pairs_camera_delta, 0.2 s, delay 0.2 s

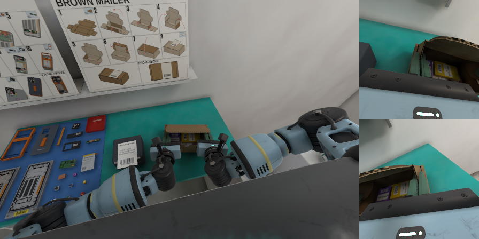R 123 64 647, 0 -50 87, 100 6 4, 3. L -57 73 642, -4 -51 86, 100 -8 0, 2. Base. Head -13 49. Camera 616, 0 -66 -75

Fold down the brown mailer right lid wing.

R: position x=+1 y=+6 z=+3 rotation rx=+0.5 ry=-0.3 rz=-0.4 grip=-1 | L: position x=-1 y=+2 z=+1 rotation rx=+0.6 ry=-0.1 rz=+0.5 grip=-2
